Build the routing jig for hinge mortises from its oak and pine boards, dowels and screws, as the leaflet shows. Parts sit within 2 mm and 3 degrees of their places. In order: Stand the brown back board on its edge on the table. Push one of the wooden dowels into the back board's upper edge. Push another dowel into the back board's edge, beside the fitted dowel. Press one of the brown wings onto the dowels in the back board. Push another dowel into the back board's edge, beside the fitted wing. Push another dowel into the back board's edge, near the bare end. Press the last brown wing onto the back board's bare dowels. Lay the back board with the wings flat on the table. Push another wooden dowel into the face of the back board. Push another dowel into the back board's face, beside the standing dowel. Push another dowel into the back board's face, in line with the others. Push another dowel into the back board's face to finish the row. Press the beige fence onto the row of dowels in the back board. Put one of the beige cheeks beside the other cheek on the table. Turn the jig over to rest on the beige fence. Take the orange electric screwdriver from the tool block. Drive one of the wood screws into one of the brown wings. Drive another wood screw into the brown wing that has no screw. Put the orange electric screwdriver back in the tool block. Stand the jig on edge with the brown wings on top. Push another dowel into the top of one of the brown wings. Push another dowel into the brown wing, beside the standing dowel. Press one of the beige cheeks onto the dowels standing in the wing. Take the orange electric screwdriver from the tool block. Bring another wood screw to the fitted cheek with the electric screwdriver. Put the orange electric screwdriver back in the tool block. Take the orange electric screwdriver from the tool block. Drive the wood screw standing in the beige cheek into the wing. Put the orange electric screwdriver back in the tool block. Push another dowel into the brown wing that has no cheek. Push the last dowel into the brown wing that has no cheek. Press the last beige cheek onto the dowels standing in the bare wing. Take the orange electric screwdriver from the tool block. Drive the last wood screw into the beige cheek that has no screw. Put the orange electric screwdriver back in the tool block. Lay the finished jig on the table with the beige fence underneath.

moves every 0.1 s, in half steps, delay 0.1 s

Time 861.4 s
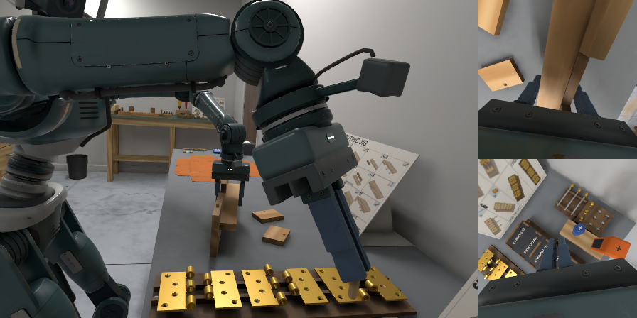C512 R526536311543586473446500416006e428499324 L496587480500600501400500503058e452501532

L500502500500500500504
hold
L499496505
L500496528
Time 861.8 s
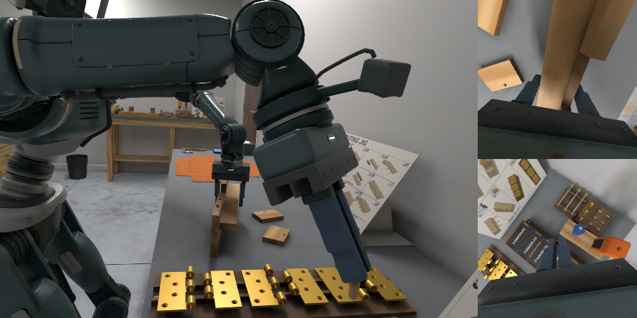C512 R526536311543586473446500416006e428499324 L496587480500600501400500503062e452501532

L503498556499500498500
L505500579
L502500587
L503500575502500499500
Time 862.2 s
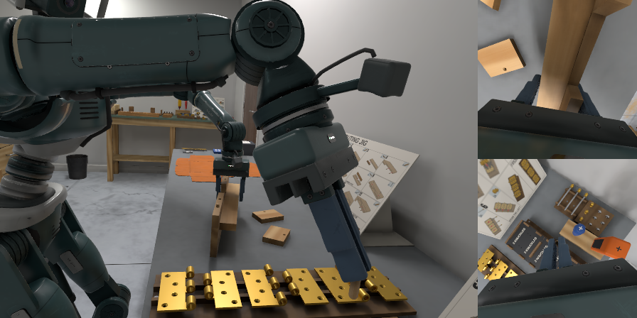C512 R526536311543586473447500415006e428499324 L496587490501600500400501503062e449500540

L500500556
L501500530e490492515
L502500511500500500460
L501500502500500500460
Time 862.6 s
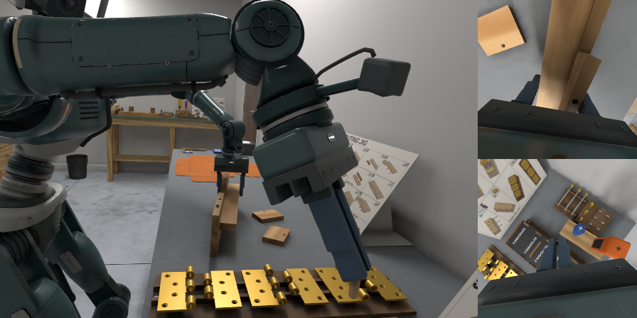C512 R526536311543586473446500416006e428499324 L497587503501600501400501503062e445499547

L501500502500500500460
L499500503500500500460
L499500503500500500460
L499500503500500500460
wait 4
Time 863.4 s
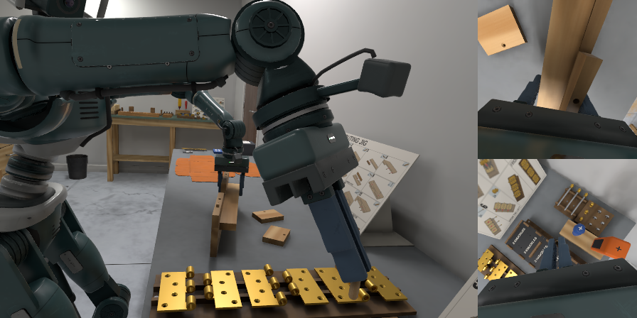C512 R526536311543586473446500416006e428499324 L497587503501600501400501503058e445499547

hold
R493502527
R487506556
R480508584
R475510596
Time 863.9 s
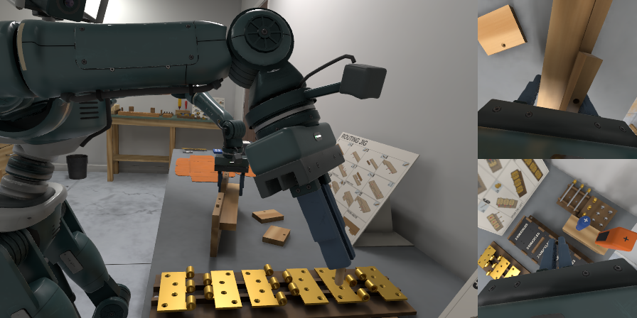C512 R525537317543586473447500416006e427499324 L497587503501600501400501503058e445499548

R474510606
R473510609
R473512611
R473512609
